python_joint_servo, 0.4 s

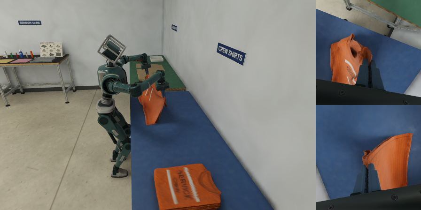R joints 105 55 -92 104 -86 90 -50, 484 -252 1070, 18 2 -98, -97 -16 -18, 3. L joints 100 80 -82 120 -87 98 -42, 389 359 1071, 18 2 -98, 97 14 18, 4. Torso joints 404. Base. Camera 236 -1674 1756, 12 87 -47, 99 -13 1
right.servo_j([1.831, 0.951, -1.603, 1.806, -1.502, 1.573, -0.873])
right.gripper.move(0.003)
left.servo_j([1.749, 1.399, -1.428, 2.095, -1.519, 1.704, -0.731])
left.gripper.move(0.004)
torso.move(0.404)
base.move(0.000, 0.000, 0.000)

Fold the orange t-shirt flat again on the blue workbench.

right.servo_j([1.957, 0.992, -1.514, 1.829, -1.442, 1.695, -0.830])
right.gripper.move(0.001)
left.servo_j([1.859, 1.311, -1.309, 2.016, -1.458, 1.841, -0.757])
left.gripper.move(0.001)
